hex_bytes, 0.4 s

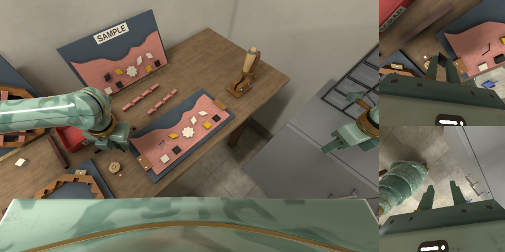R 432 472 197, 0 100 -1, 95 1 30, 38. L -219 503 214, 0 100 1, 100 0 -8, 20. Base. Head 0 60. Camera 586, 0 87 50, 100 0 0

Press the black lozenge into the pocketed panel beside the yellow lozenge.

800800800800800800A5E92DB4F80F7FB7F3B8AFFF800800800800800
